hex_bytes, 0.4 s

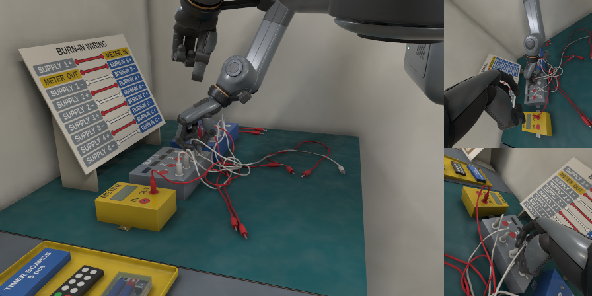R -73 346 912, -8 100 -4, -97 -9 -21, 0, tips 17 43 98, 25 53 106, 6 45 63, -13 42 57. L -50 129 704, -16 98 6, 21 9 -97, 7, tips 17 -30 108, 25 -63 109, 6 -44 75, -13 -40 66. Base. Camera 424, 0 35 94, 100 0 0

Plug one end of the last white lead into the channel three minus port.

7F3807811800800800FFF8008008008008008008008008008008008008098067F9800800800EC0800800800800800800800800800800800800800800800
